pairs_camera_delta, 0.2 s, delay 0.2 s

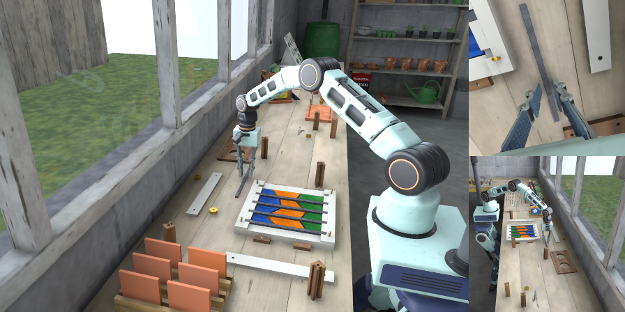R 45 61 1432, -1 90 43, -97 -12 22, 26. Base. Camera 708, 1 -90 -43

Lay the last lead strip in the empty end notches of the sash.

position x=+0 y=+8 z=+3 rotation rx=+0.1 ry=+0.0 rz=+0.1 | base forward=+0 left=+0 turn_left=+0.0
